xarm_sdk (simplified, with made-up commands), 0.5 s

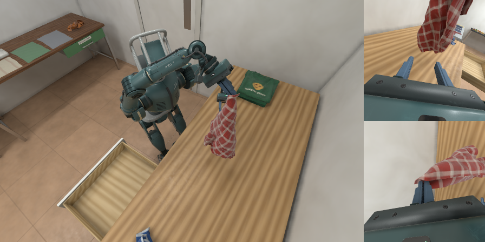R 510 52 1434, 76 20 -62, -53 -36 -77, 3. L 389 259 1031, 65 -70 -30, -72 -69 5, 55. Base. Camera 740 -378 1902, -46 35 -82, 65 76 -4
right.set_servo_cartesian([509.7, 51.5, 1434.1, -128.9, -9.5, -67.5])
right.set_gripper_position(21)
left.set_servo_cartesian([388.5, 259.2, 1031.0, 170.3, -72.1, -36.9])
left.set_gripper_position(421)
base.move(0.0, 0.0, 0.0)

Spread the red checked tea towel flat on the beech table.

right.set_servo_cartesian([530.0, 39.6, 1422.9, -127.0, -9.1, -81.3])
right.set_gripper_position(38)
left.set_servo_cartesian([401.1, 225.1, 1024.3, 176.1, -71.4, -44.7])
base.move(-0.1, -0.2, 0.0)
